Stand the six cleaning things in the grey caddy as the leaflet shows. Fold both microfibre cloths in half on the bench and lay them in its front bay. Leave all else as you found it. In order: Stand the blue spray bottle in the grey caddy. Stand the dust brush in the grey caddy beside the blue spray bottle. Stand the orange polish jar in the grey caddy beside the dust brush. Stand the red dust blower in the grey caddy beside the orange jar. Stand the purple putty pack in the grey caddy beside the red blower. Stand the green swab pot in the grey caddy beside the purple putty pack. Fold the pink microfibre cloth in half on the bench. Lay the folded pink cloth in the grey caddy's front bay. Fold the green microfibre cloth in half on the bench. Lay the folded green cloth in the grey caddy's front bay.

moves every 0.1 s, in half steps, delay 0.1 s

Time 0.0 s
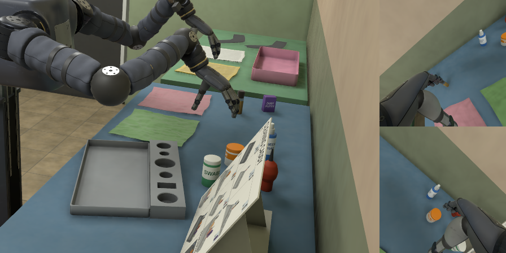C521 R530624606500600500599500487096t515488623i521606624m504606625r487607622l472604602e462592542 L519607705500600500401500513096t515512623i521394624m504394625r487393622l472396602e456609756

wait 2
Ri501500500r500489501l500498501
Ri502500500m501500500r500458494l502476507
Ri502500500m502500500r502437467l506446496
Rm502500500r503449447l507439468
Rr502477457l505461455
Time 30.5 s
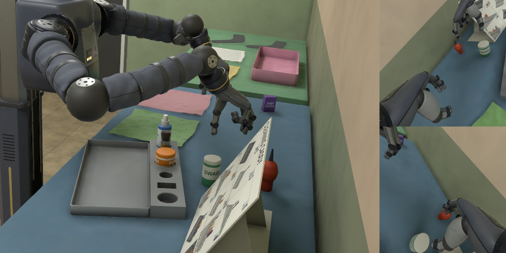C521 R542623568500600500594500534072t515503625i524591625m506590626r490540566l479539559e454591512 L529622637500600500415500553042t515482624i523425625m507425626r490460566l479461560e500595728

R597468486500526500500
R594470486498526499500
R580484488498524499500
R559510491500518497500
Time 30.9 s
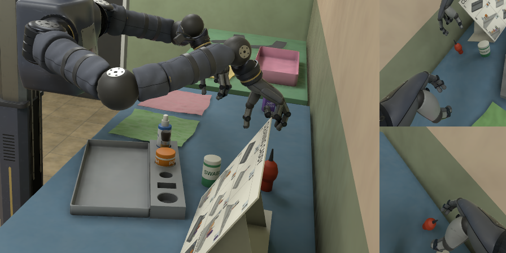C521 R562616566499600500599501516072t515503625i524591625m506590626r490540566l479539559e469587523 L529622637500600500415500553042t515482624i523425625m507425626r490460566l479461560e500595728

R536526494500510497500
R517530496498504499500
R504524498498502499500
R500516500
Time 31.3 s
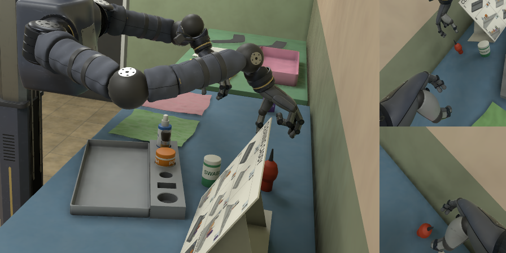C521 R569621565499600500600501509072t515503625i524591625m506590626r490540566l479539559e474588528 L529622637500600500415500553042t515482624i523425625m507425626r490460566l479461560e500595728

R500510500
R500506500
hold
hold
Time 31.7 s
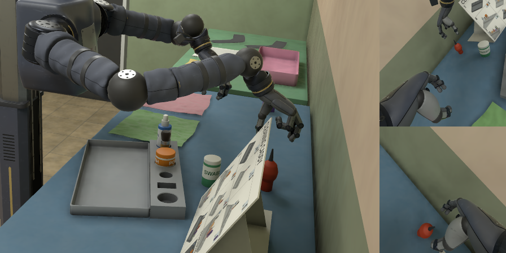C521 R569623565500600500600500509072t515503625i524591625m506590626r490540566l479539559e474589528 L529622637500600500415500553042t515482624i523425625m507425626r490460566l479461560e500595728

hold
R498514499
R498530499
R500548500
R500558500e496518499
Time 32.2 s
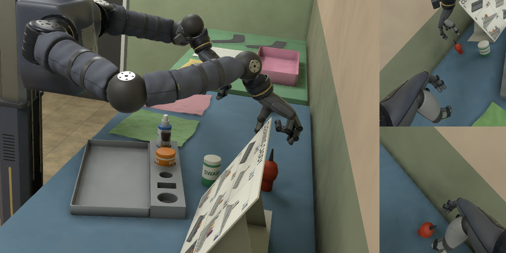C521 R569626564500600500600500509072t515503625i524591625m506590626r490540566l479539559e473591528 L529622637500600500415500553042t515482624i523425625m507425626r490460566l479461560e500595728

R500564500
R498564499
R499562502
R499556502t500501500i500496500m500496500
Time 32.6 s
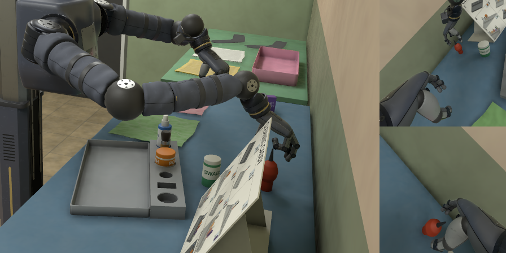C521 R569639564500600500600500509072t515503625i524591625m506590626r490540566l479539559e472596528 L529622637500600500415500553042t515482624i523425625m507425626r490460566l479461560e500595728

R500542500t500509500i500488500m500488500
R500526500i500488500m500488500
R500512500t500509500i500488500m500489500
Rt500509500i500495500
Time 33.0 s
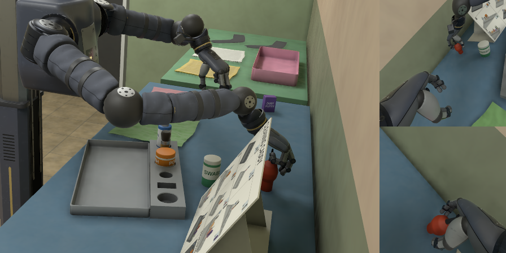C521 R569649565500600500600500509056t515509625i524581625m506581626r490540566l479539559e472600529 L529622637500600500415500553042t515482624i523425625m507425626r490460566l479461560e500595728

Rt500498500i500499500m500499500
Rt501502499i499497500m500497499r500500499l500500499
Rt501507498i499495499m500494498r500500497l501500498
Rt501512498i499493499m500493498l501500497
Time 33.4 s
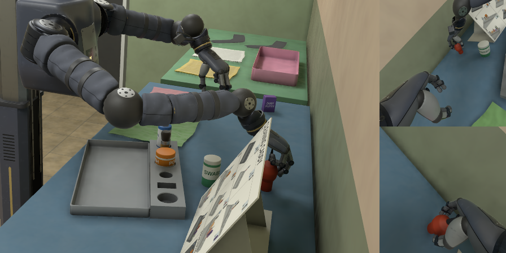C521 R569649564500600500600500509048t515513625i524576625m506576626r490540566l479539559e472601529 L529622637500600500415500553042t515482624i523425625m507425626r490460566l479461560e500595728

R500496500m500494499r500500497
R500482500t500511499i500493499m500493499r500500497l501501497
R497464500
R493436499500498500500r500500497l500500498
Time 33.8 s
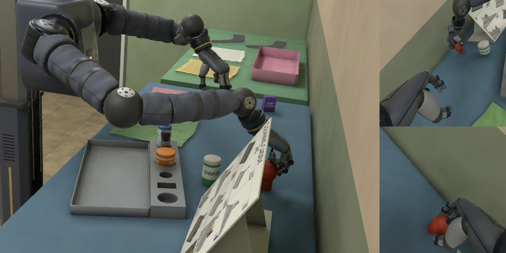C521 R569648564500600500600500509043t515515624i523573625m506573625r490540562l479539556e472600529 L529622637500600500415500553042t515482624i523425625m507425626r490460566l479461560e500595728

R483414499500496500500t500512499r500501497l500500498
R466406498500492500500e484456472
R444414496500488500500
R422434491500484500500i499495499r500501498l500501498
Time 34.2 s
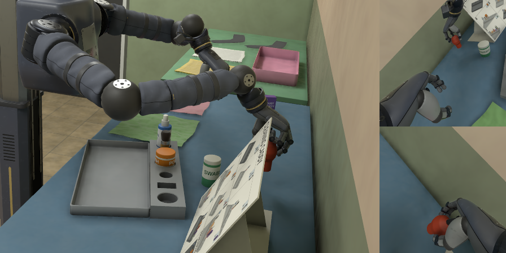C521 R565632564500600500599500512043t515514624i524572625m506573625r490541558l479540553e470593525 L529622637500600500415500553042t515482624i523425625m507425626r490460566l479461560e500595728

R406456488502480501500
R398476489502478501500
R394494488500478503500r499501499l500501499
R392506489500476503500
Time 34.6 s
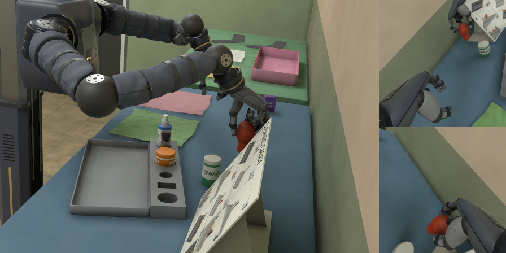C521 R547621562501600500597499525043t515514624i524573625m506573625r490542557l478541551e457590513 L529622637500600500415500553042t515482624i523425625m507425626r490460566l479461560e500595728

R392514489502476501500
R394516488502476501500e404486463
R394518488500478503500e400482467
R395518489500478503500e399480475
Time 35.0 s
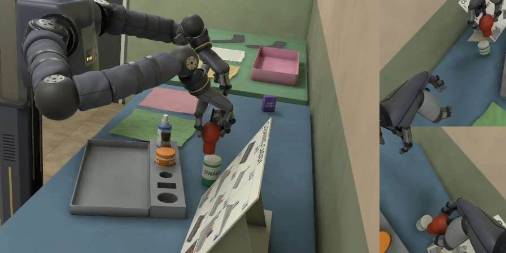C521 R524623559501600500591500541043t515514624i524573625m506573625r490542556l478541551e437588504 L529622637500600500415500553042t515482624i523425625m507425626r490460566l479461560e500595729

R400520490502478501500
R420530494502482501500
R444544496500488500500
R471542497500492500500
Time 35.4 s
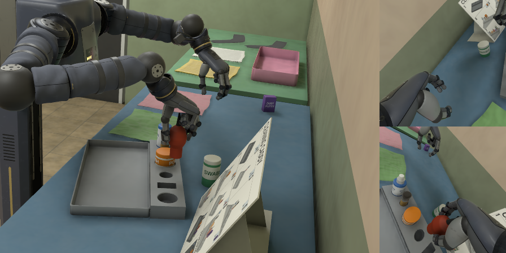C521 R503628557500600500584500554043t515514624i524573625m506573625r490542556l478541551e417584500 L529622637500600500415500553042t515482624i523425625m507425626r490460566l479461560e500595729

R490534497500496503500
R498522499
R500514500
R499506502
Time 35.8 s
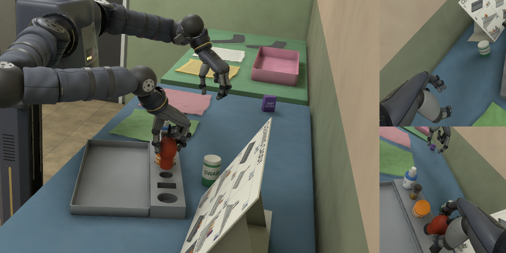C521 R499635557499600500582501558043t515514624i524573625m506573625r490542556l478541551e413583500 L529622637500600500415500553042t515482624i523425625m507425626r490460566l479461560e500595729

R499504502
hold
R500500500
hold
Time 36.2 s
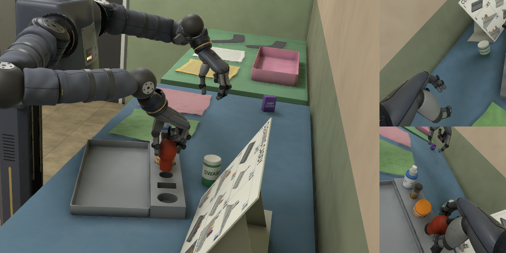C521 R499636557499600500582501558043t515514624i524573625m506573625r490542556l478541551e413583500 L529622637500600500415500553042t515482624i523425625m507425626r490460566l479461560e500595729

hold
R500508500500500497500
R500516503
R499522502
R500520500
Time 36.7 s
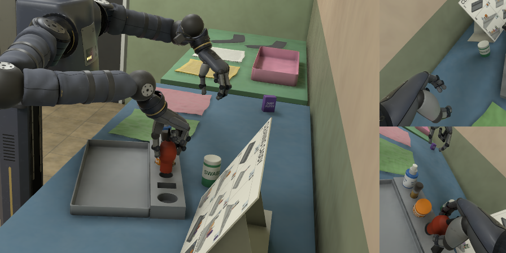C521 R499638557500600500582500557043t515514624i524573625m506573625r490542556l478541551e413583500 L529622637500600500415500553042t515482624i523425625m507425626r490460566l479461560e500595728

R500522500
R499524502
R499524502
R500520500
